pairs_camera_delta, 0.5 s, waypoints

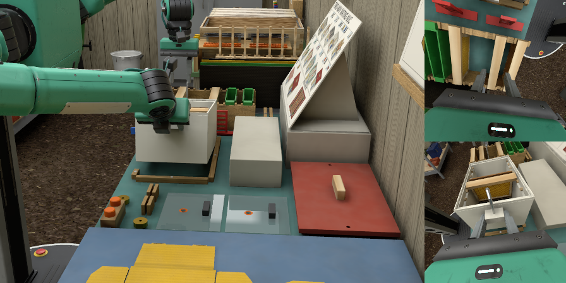R -97 -38 1255, 8 27 96, 100 3 -9, 40. L -98 -192 1675, 0 93 36, -100 -3 7, 42. Base. Camera 1344, 0 -93 -36

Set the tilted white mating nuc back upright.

R: position x=+1 y=+5 z=+1 rotation rx=+0.7 ry=+0.2 rz=-0.1 grip=-12 | L: position x=+0 y=+0 z=+0 | base forward=+0 left=+0 turn_left=+0.0
